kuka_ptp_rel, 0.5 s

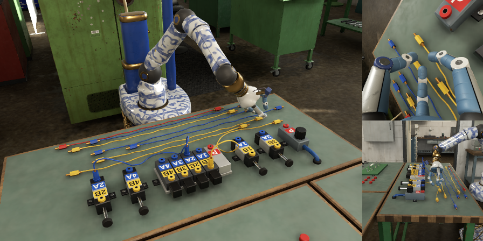R joints -40 33 -32 92 67 65 60, 538 316 84, 3 68 -73, 18 -73 -66, 22, tips 0 -18 146, 17 10 147, -17 9 146. Torso joints 431. Base. Camera 1383 -368 701, -79 31 -53, 39 92 -3

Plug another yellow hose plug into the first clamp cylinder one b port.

PTP_REL {A1 -0.22, A2 2.09, A3 1.79, A4 1.67, A5 4.67, A6 -2.03, A7 5.58}
GRIP(22.1)
